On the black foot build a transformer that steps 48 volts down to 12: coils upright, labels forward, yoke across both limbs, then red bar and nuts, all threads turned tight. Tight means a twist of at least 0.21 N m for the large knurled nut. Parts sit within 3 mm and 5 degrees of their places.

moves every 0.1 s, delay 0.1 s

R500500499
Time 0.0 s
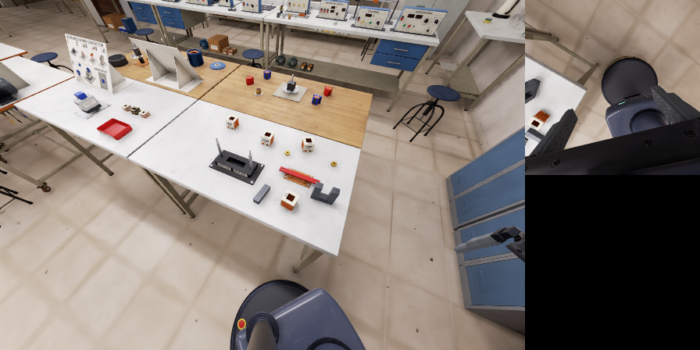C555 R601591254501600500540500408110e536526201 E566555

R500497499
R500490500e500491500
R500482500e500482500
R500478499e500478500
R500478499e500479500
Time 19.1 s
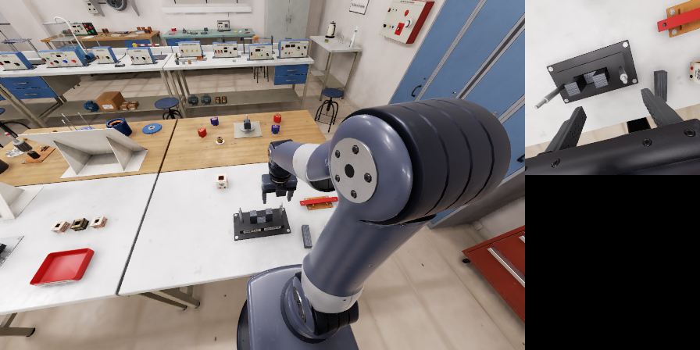C548 R517640341499600501599501513082e532529277 E492548

R560521492499502499500
R560523492500502499500
R560523492500502499500
R559523492500502499500
R559524493500502499500
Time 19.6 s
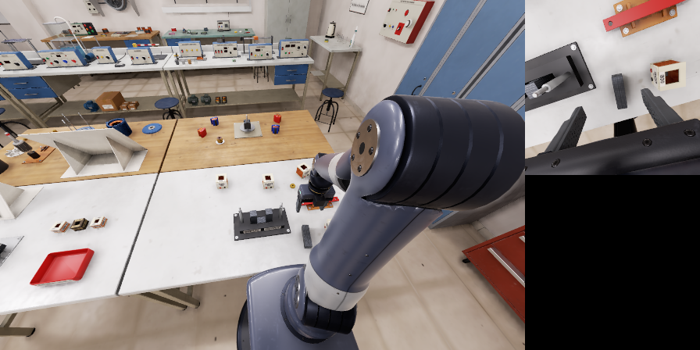C548 R549650337499600500600501509082e538530282 E492548

R557524493500502499500
R549529493
R538533494500501499500
R522528497
R509520499
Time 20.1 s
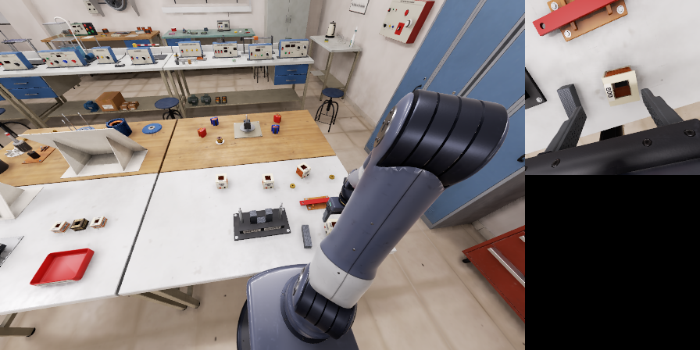C548 R576665334499600500600501506082e553535295 E492548

R501511499
hold
hold
hold
hold
hold
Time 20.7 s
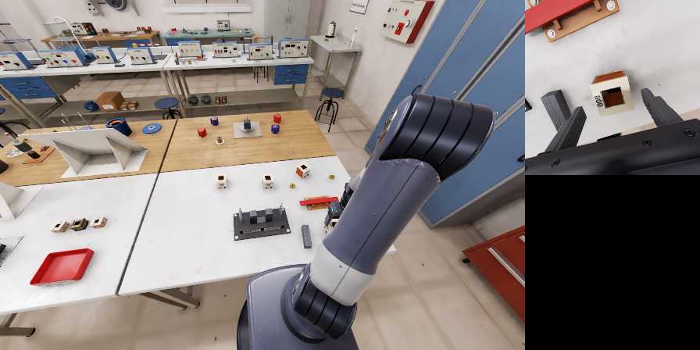C548 R578670334500600500600500506082e556538299 E492548

R500500500
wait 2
R500505501499503500500
R500512501499505500500
R500517501
R500519500
R499517500
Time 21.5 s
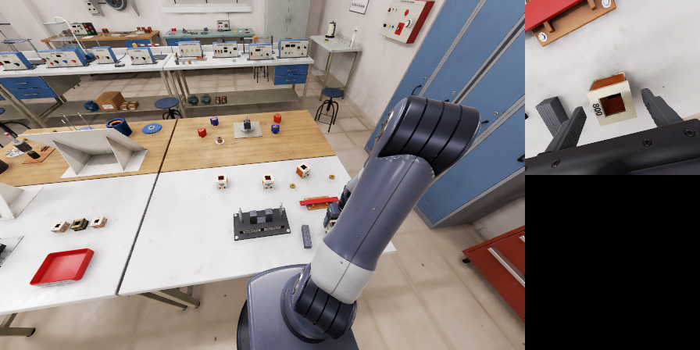C548 R578676334500600499600500502082e559541303 E492548

R499511499
R500506499
hold
hold
hold
R500499500500500500460
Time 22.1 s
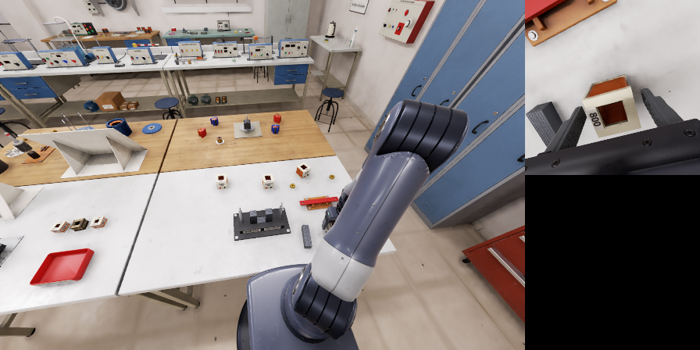C548 R578681334500600499600500502082e561544308 E492548

R500499500500500500460
R500500500500500500460
R500500499500500500460
R500500499501500500460
R500500500501500500490
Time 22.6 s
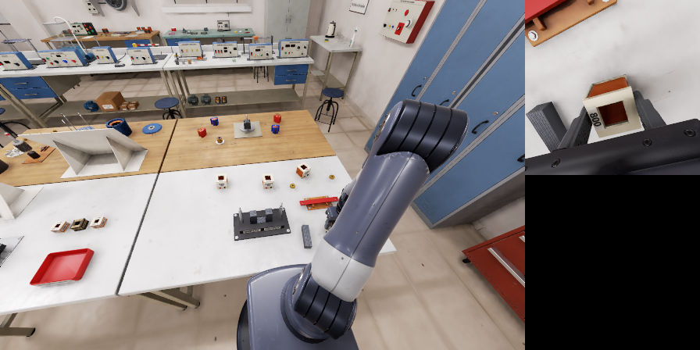C548 R578680334500600499600500502058e561544308 E492548

R500496500500500500490
R500489500500500500490
R498475500
R495459500500499500500
R488449501500494500500
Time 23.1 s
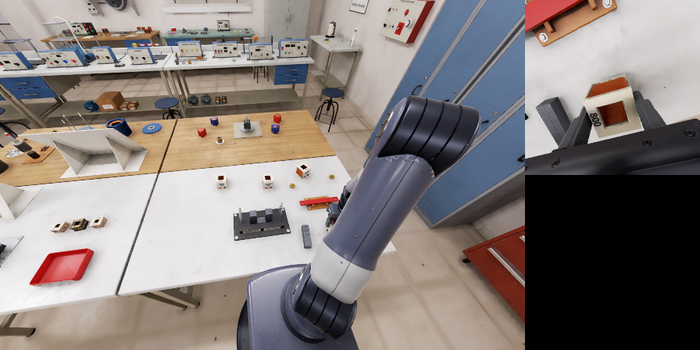C549 R577673334500600500600500502058e559541303 E492548

R479445502500485500500
R468449502500477500500
R456456504500472500500
R448466504500469500500
R442474505500466500500
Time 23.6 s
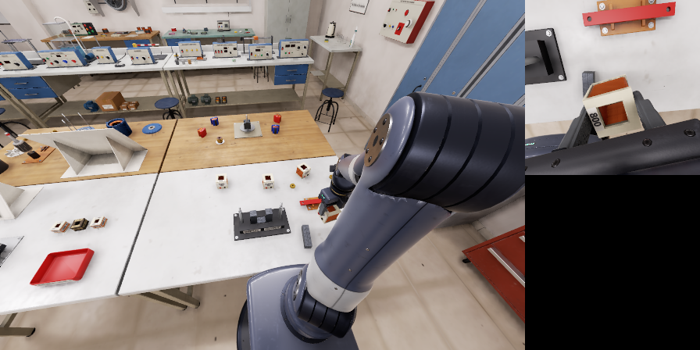C548 R561647336501600500593499538058e541530281 E492548

R439480505500464501500
R439483505500463501500
R438483506500463501500
R438484506500463501500
R438485506500465501500
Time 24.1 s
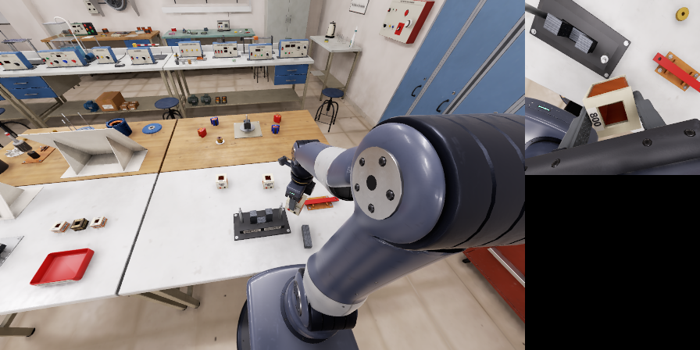C548 R528637339501600500549499587058e534528271 E492548

R437486505500466501500
R438496505500469501500
R442513505500472501500
R455529504500478501500
R474537503500487501500
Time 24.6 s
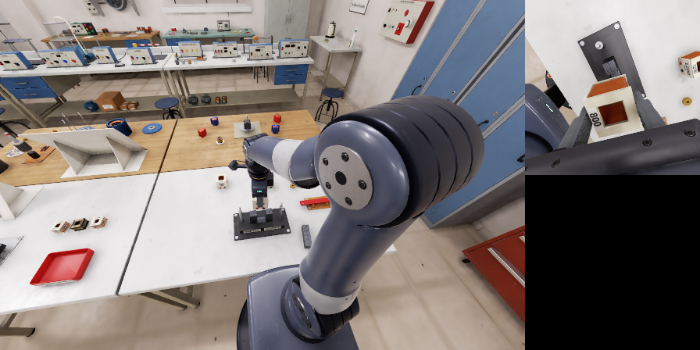C548 R496637341501600501494499600058e528529278 E492548

R489535501
R497525500500499500500
R500514499
R501505499
hold
